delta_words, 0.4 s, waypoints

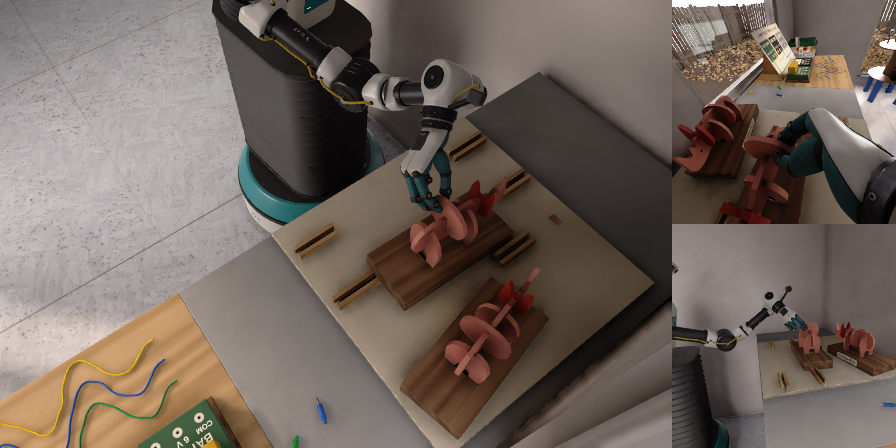R 167 839 552, 36 74 -57, -83 -2 -55, 4, tips 15 37 124, 23 56 125, 6 56 125, -10 41 58, -19 35 59. Base. Camera 1008, -3 85 52, 100 3 0

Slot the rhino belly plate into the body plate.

R down 31 close 4t501511496i499494498m500494497r500500500l501500500 B500500500
